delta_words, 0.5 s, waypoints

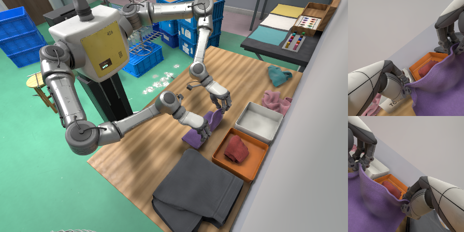R 86 691 438, 30 94 -18, 81 -35 -47, 0, tips 18 46 133, 26 59 135, 6 60 135, -11 55 131. L 194 692 585, 26 93 -24, -69 36 63, 0, tips 18 -47 133, 26 -62 136, 6 -58 134, -11 -54 132. Base. Camera 1601, -5 78 63, 100 7 0

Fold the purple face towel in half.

R left 28 down 30 away 20 tipnear 6 tipright 10 open 1t501513495i497491497m500496498r500500500 L left 28 down 29 away 20 tipnear 8 tipright 9t501488495i497513495m500503498r500500500 B500500500
